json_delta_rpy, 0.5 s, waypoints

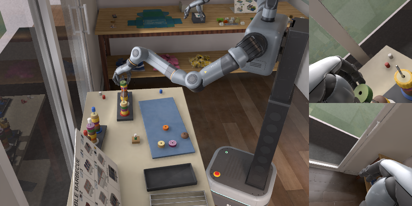R 541 -271 393, 0 0 -100, 100 0 0, 96, tips 17 -13 122, 29 106 123, 6 107 125, -18 107 121. L 730 337 182, 0 0 -100, -90 -44 0, 33, tips 17 -23 123, 26 -73 125, 6 -72 124, -13 -41 59. Base. Camera -119 1554 1121, 38 -71 -60, -89 -46 -1

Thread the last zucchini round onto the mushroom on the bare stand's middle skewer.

{"right": {"position": {"x": 0.5, "y": 0.1, "z": 0.0}}, "left": {"position": {"x": 0.1, "y": 0.0, "z": 4.8}, "rotation": {"roll": -0.1, "pitch": 0.2, "yaw": 0.0}, "grip": 0.44, "thumb": {"thumb_x": -0.1, "thumb_y": 5.6, "thumb_z": 0.1}, "index": {"index_x": 0.1, "index_y": -4.1, "index_z": 0.0}, "middle": {"middle_x": 0.0, "middle_y": -5.5, "middle_z": 0.2}, "ring": {"ring_x": 0.0, "ring_y": 0.7, "ring_z": 0.0}}, "base": {"forward": -0.1, "left": 0.0, "turn_left": 0.0}}
